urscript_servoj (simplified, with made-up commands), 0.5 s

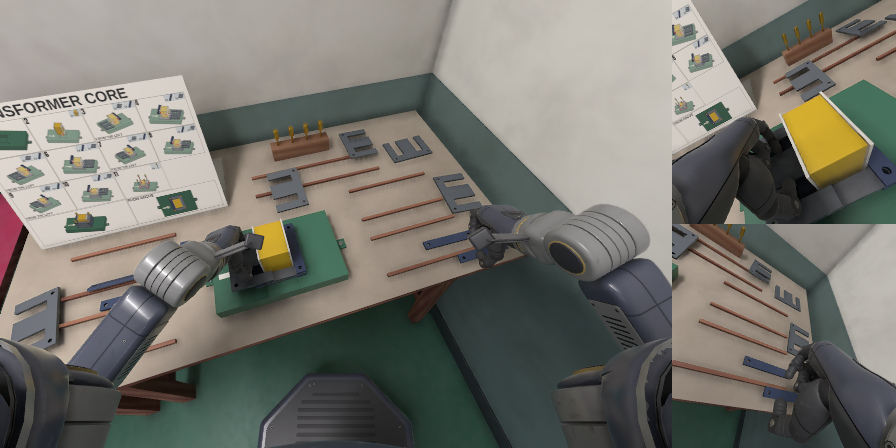R joints 91 54 -87 132 43 -83 31, 383 -272 113, 0 0 -100, 100 0 0, 16, tips 17 25 107, 17 69 108, 6 43 74, -10 40 66, -22 39 59. L joints 92 36 -111 130 13 -80 58, 391 188 46, 6 -22 -97, -95 -30 1, 24, tips 17 -20 107, 17 -72 108, 7 -45 62, -10 -43 56, -22 -42 51. Torso joints 521. Base. Head 0 55. Camera 104 0 592, 57 0 -82, 0 -100 0
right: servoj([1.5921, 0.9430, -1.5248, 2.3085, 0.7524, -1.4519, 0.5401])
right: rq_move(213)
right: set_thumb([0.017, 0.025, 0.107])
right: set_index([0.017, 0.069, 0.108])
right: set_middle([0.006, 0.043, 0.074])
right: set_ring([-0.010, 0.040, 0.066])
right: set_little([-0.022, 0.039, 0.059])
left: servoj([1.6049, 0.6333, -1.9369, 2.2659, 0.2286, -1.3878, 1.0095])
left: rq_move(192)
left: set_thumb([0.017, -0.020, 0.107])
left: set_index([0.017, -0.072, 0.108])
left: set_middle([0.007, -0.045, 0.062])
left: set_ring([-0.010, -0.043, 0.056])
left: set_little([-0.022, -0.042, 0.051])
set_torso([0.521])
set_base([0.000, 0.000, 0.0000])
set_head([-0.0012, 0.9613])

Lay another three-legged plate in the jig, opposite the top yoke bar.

right: servoj([1.5951, 0.9412, -1.5288, 2.3085, 0.7498, -1.4497, 0.5389])
right: rq_move(212)
left: servoj([1.5441, 0.6133, -1.9245, 2.2540, 0.1948, -1.4093, 1.0399])
left: rq_move(232)
left: set_thumb([0.018, -0.036, 0.102])
left: set_index([0.019, -0.057, 0.103])
set_torso([0.522])
set_base([0.000, 0.000, 0.0001])
